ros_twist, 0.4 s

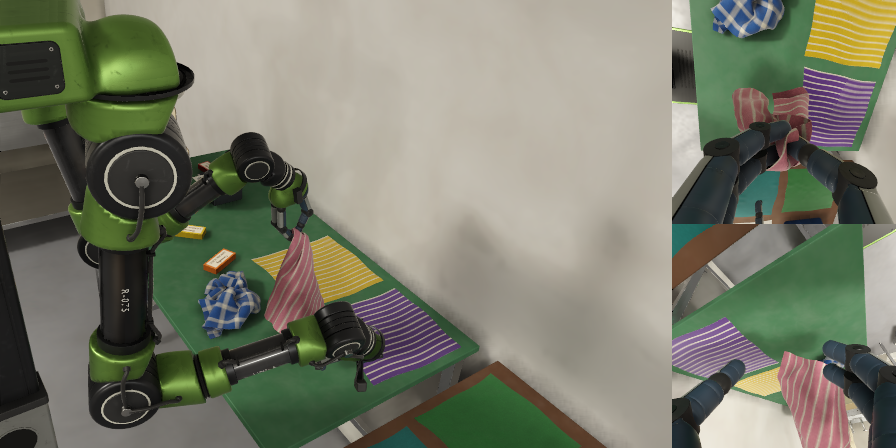R 463 -215 201, 15 53 -83, -92 39 8, 69, tips 0 -44 145, 12 42 146, -12 43 147. L 505 44 347, 18 -1 -98, 98 4 18, 0, tips 0 7 144, 12 -3 146, -12 -4 146. Base. Camera -145 -892 1071, 54 66 -52, 80 -59 9

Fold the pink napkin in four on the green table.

right_twist: {linear: {x: 0.000, y: 0.022, z: 0.000}, angular: {x: 0.20, y: -0.02, z: 0.00}}
right_gripper: {position: 0.070}
right_thumb: {thumb_x: 0.000, thumb_y: 0.000, thumb_z: 0.000}
right_index: {index_x: 0.000, index_y: 0.000, index_z: 0.000}
right_middle: {middle_x: 0.000, middle_y: 0.000, middle_z: 0.000}
left_twist: {linear: {x: 0.008, y: 0.028, z: 0.116}, angular: {x: -0.01, y: -0.12, z: 0.02}}
left_gripper: {position: 0.000}
left_thumb: {thumb_x: 0.000, thumb_y: 0.000, thumb_z: 0.000}
left_index: {index_x: 0.000, index_y: 0.000, index_z: 0.000}
left_middle: {middle_x: 0.000, middle_y: 0.000, middle_z: 0.000}
cmd_vel: {linear: {x: 0.000, y: 0.000}, angular: {z: 0.000}}
